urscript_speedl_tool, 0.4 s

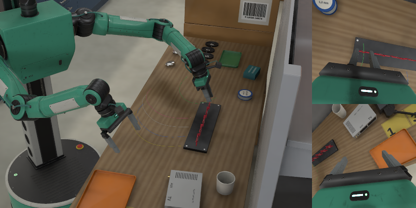R -107 958 1160, 45 89 -9, -58 22 -79, 110. L 245 1094 1622, 37 92 -11, -28 -1 -96, 32. Camera 2005, 0 57 82, 100 0 0

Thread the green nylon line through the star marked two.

speedl(in_tool([0.000, 0.000, 0.000, 0.00, 0.00, 0.00]), a=5) # right
rq_move(0) # right
speedl(in_tool([0.036, -0.001, 0.021, 0.03, 0.18, -0.04]), a=5) # left
rq_move(195) # left
